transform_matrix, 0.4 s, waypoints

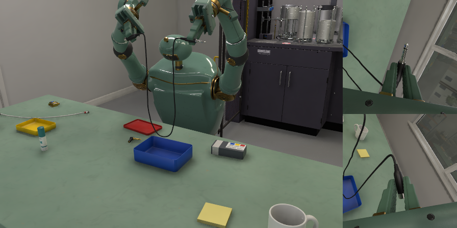R 714 73 1254, 75 53 -39, 59 -28 76, 14. L 716 301 1254, 78 -9 -61, 62 4 78, 12. Camera 1623 710 1387, -82 -44 -36, -46 88 -3
right matrix: -0.291 0.591 0.752 0.714 0.800 -0.281 0.530 0.073 0.524 0.756 -0.392 1.254; gripper: 0.014
left matrix: 0.045 0.618 0.785 0.716 0.995 0.044 -0.092 0.301 -0.091 0.785 -0.613 1.254; gripper: 0.012

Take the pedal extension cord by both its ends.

right matrix: -0.238 0.671 0.703 0.743 0.773 -0.307 0.555 0.137 0.588 0.675 -0.445 1.152; gripper: 0.000
left matrix: 0.125 0.781 0.612 0.747 0.974 0.021 -0.225 0.244 -0.188 0.624 -0.758 1.154; gripper: 0.000
